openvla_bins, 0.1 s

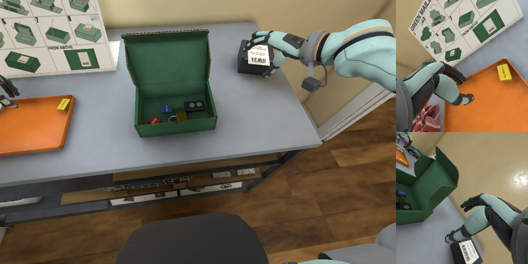R 151 -181 447, -34 15 93, -60 -79 -9, 70, tips 12 -2 105, 18 81 106, 3 80 106. L -515 -93 489, -2 50 86, 47 77 -44, 34, tips 13 -15 104, 17 -62 105, 4 -62 105. Base. Head -8 50. Camera 1303, 3 -50 -86

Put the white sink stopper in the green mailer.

128 128 128 128 128 128 221 128 128 128 128 128 128 128 128 128 106 125 130 128 130 130 108 128 128 128 128 128 128 128 128 128 128 128 128 128 128
